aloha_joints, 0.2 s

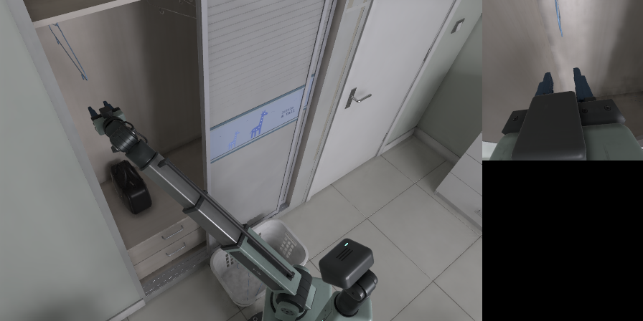R joints 13 132 182 182 -37 -60 27, 829 -293 1539, 70 -69 -18, -71 -71 0, 42. Camera 244 571 2418, 6 -64 -77, -99 -16 5
[0.222, 2.304, 0.182, 0.182, -0.647, -1.049, 0.472, 0.45]

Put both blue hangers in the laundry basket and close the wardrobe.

[0.247, 2.316, 0.200, 0.200, -0.590, -1.100, 0.435, 0.45]
